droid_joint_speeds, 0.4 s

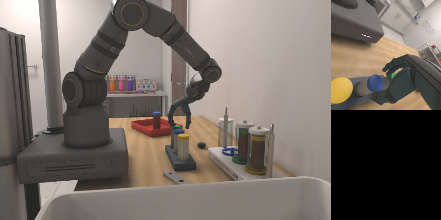R joints 46 33 55 110 5 70 -123, 364 79 127, 0 0 -100, -64 77 0, 50, tips 13 9 104, 20 71 105, 6 71 105. Torso joints 582. Base. Camera 144 -812 328, 18 97 -16, 98 -19 0

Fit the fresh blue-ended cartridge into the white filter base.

[-0.08, 0.14, -0.09, 0.02, -0.08, -0.13, -0.01, 0.41, 0.000, -0.001, 0.001, 0.000, -0.006, 0.000, 0.000, -0.003, 0.000, 0.000, 0.000, 0.000, 0.000]
